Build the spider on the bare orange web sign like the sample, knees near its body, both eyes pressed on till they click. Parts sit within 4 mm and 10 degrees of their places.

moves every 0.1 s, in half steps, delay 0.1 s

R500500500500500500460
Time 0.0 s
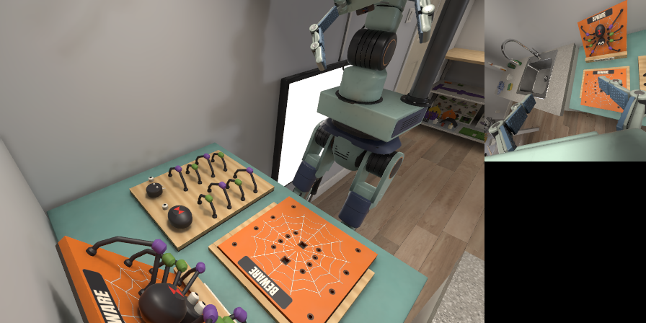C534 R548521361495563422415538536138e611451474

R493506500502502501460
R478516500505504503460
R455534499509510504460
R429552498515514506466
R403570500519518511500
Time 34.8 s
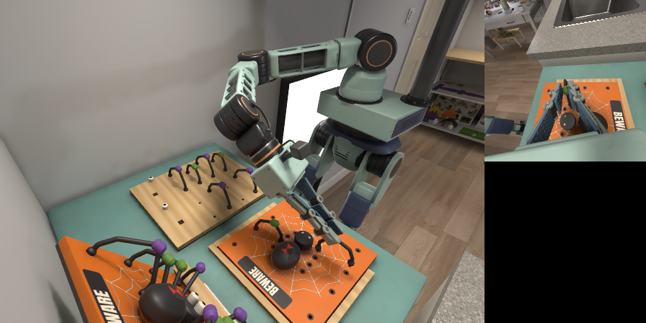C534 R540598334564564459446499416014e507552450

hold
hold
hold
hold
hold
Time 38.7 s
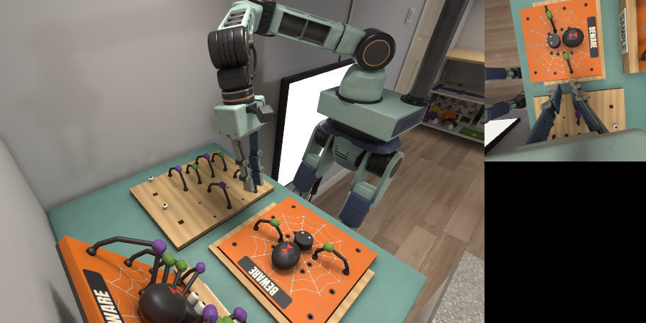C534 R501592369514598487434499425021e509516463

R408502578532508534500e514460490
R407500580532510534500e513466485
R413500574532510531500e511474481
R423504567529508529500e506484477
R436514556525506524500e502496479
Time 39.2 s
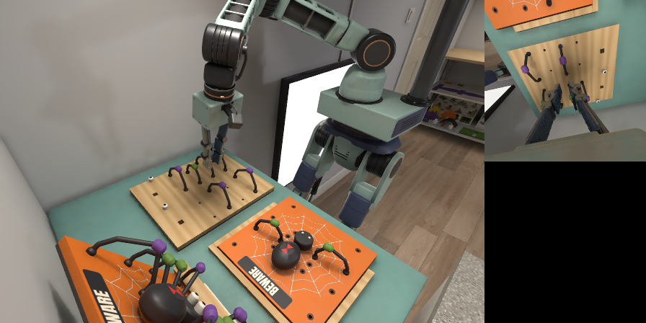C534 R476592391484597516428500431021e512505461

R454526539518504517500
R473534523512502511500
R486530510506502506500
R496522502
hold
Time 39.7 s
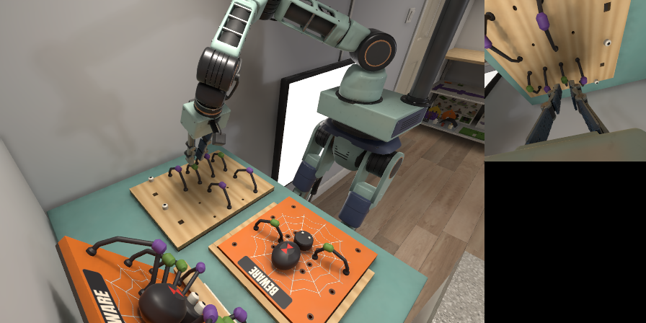C534 R465598401472591531425500434021e512506457

hold
R500500500
hold
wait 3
R501506503500500500509
R498512506
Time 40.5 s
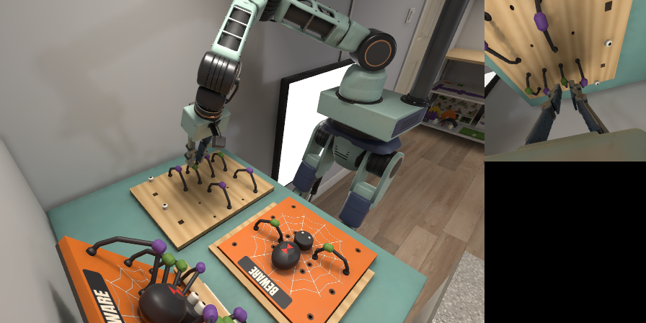C534 R465599400472591531425499434021e512507457

R493520510
R490526510500498500500
R492524509
R497516505
R498508503
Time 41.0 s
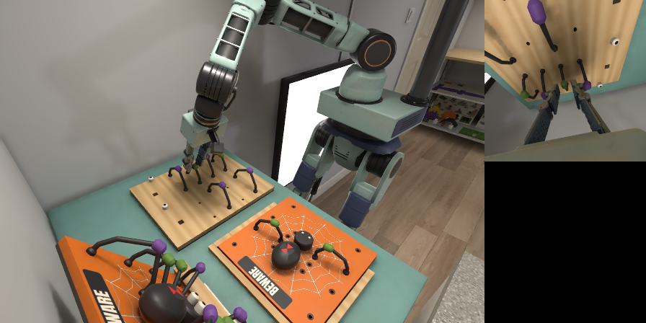C534 R464605403471591531426500433030e511509458

hold
hold
hold
R500500500500500500480
hold
hold
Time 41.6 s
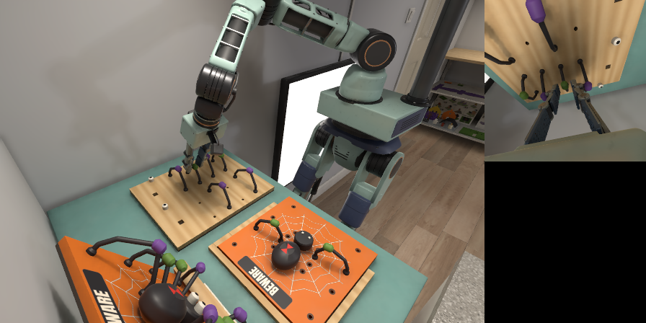C534 R464605403471591531426500433025e511510458

hold
hold
hold
R500494500500500500494
R501482498500500500504
R503462495500504500500
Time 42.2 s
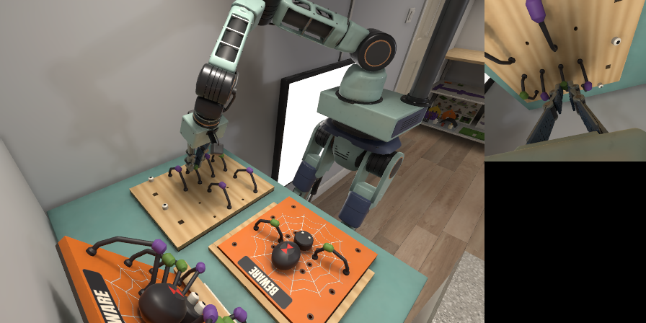C534 R464605403471591531426500433014e511509458

R508436491500512500500e509476494
R518420483500524500500e512472479
R529418471501540498500e514476459
R541432458503554499500e512490433
R552454448503568499500e509506422
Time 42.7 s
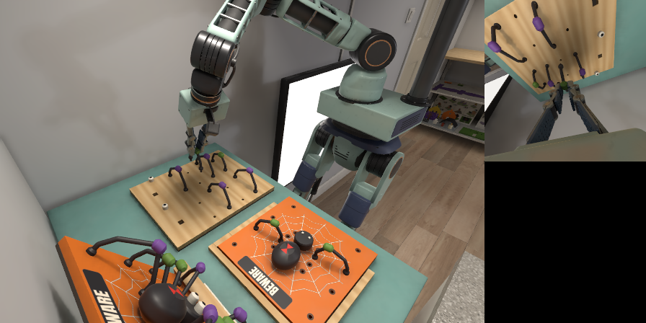C534 R467588399478591535415499448014e514503454

R560476444502576501500
R560494444502576501500e512518421
R559500441500578500500e516514426
R560500439500580500500
R559500441500578500500
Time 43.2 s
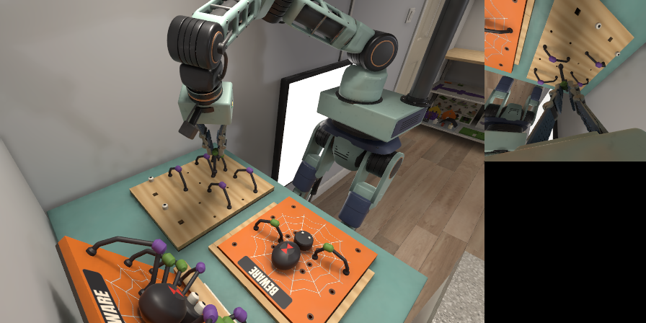C534 R483581384506591542401499514014e517506433

R560502439500578500500
R560500439500578500500
R560500439500580500500
R558500440499580502500e494502513
R558500440499578502500e492494526
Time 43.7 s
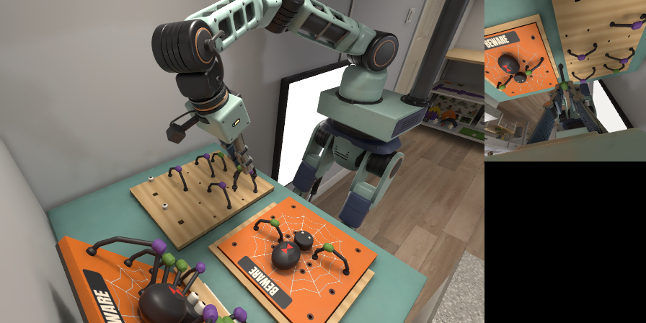C534 R499581367532591528436499577014e518510424

R560500439498580499500
R559498438498580499500
R555500441500580500500e497474539
R558500440499580502500e491482545
R558500440497580501500e495478543
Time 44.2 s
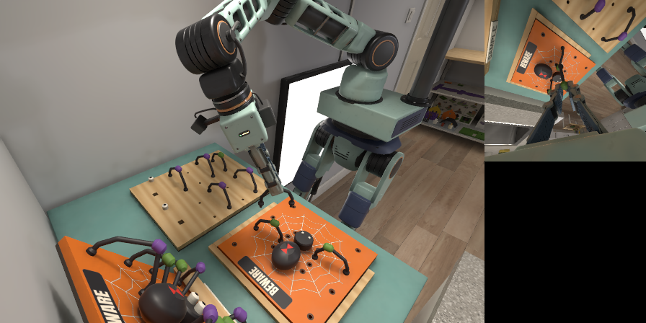C534 R514582350541591499505498600014e517505431

R555500441497578501500e501474534
R555508441497578501500e508470520
R554522442499574502500
R548540450500566500500
R537556460500554500500
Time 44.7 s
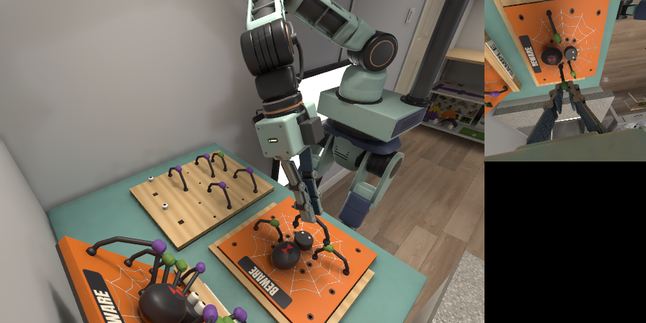C534 R529584334529591472570500571014e519498437

R524564472499538502500
R512562486499520502500
R505550496499508502500
R500534500
R500518500
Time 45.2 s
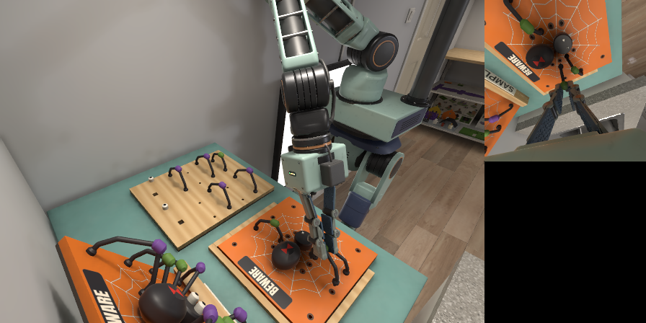C534 R535599327519591464588500547014e523495430

R500506500500500500500
hold
hold
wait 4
R499502502
R499504502
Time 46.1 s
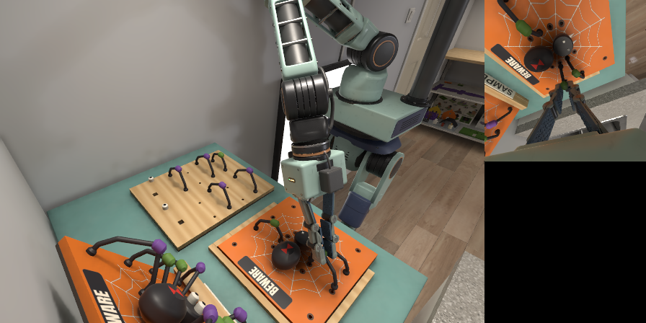C534 R535601327519591464588500547014e523496429

R498508499
R498510499
R500512500
R500512500
R500512500
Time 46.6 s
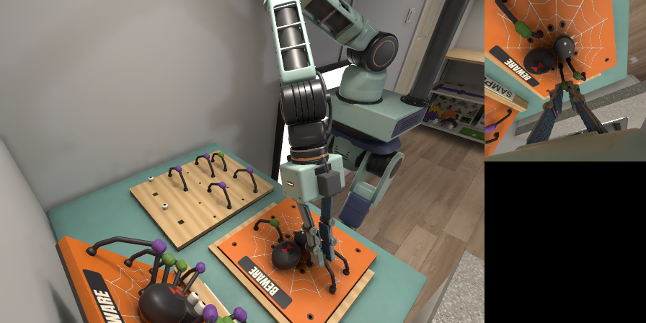C534 R535604327519591464588500547014e523497429

R500512500
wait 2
R500502500
hold
R500502500500500500510
R500502500500500500507
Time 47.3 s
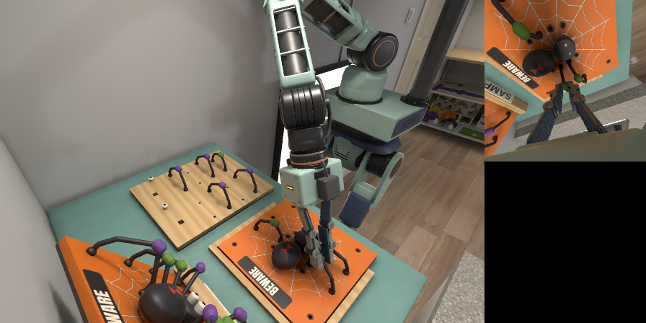C534 R535606327519591464588500547014e522498428

hold
hold
hold
R500492500
R500480500
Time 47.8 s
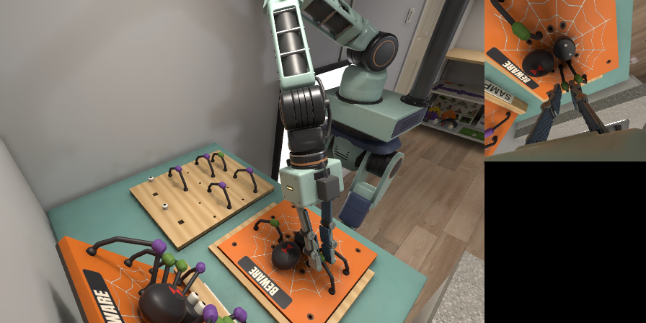C534 R535606327519591464588500547021e522498428

R497462505502498501500
R492448512506498502500
R476450528512498503500
R460468548520496506500
R444484568530492509500
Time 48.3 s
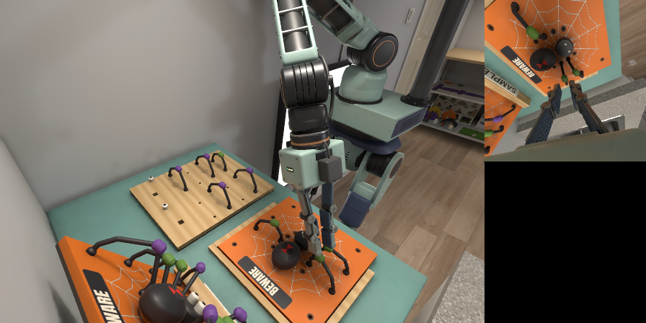C534 R533596330518593468588500548021e524492431

R432498587540490513500
R422502597543490515500e505496489
R419502602544488518500e505500486
R417502605545486519500
R419500602545486519500
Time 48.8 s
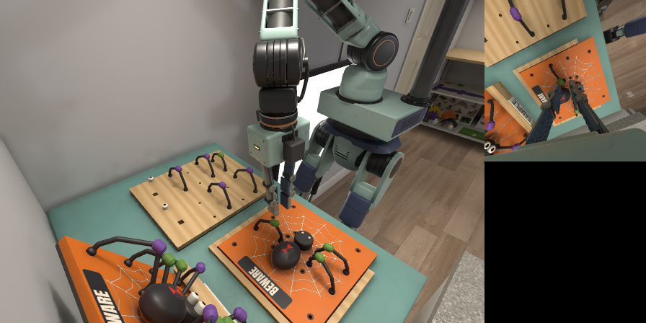C534 R515594354508600502584492554021e526490431

R418500604545486519500
R415502604544484520500
R415502604546482521500
R419500602543482522500e498512484
R421500599540482522500e497512491
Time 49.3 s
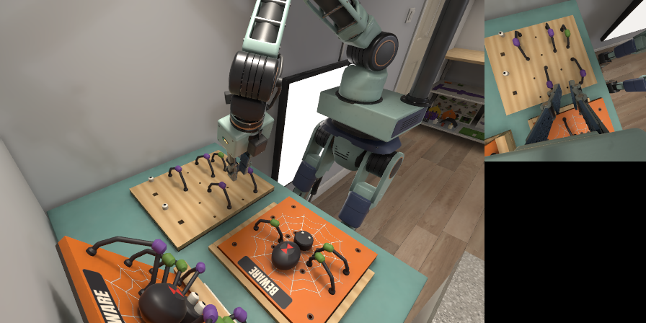C534 R493593382489590541578482560021e528491426

R426500592537482520500e497510491
R441504573532486517500e497512491
R453514555524488514500
R472520534513492509500
R488522514507496504500
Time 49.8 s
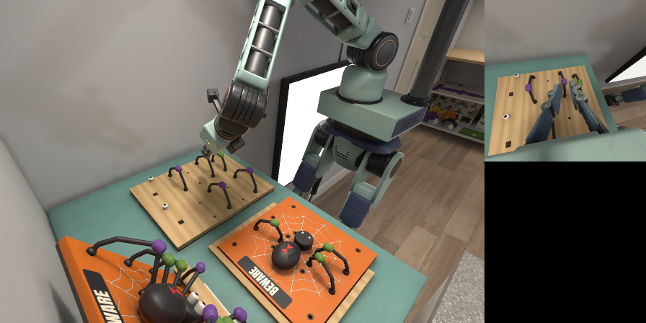C534 R477594403470572563574475563021e527494424

R498514503
hold
R499502502
hold
hold
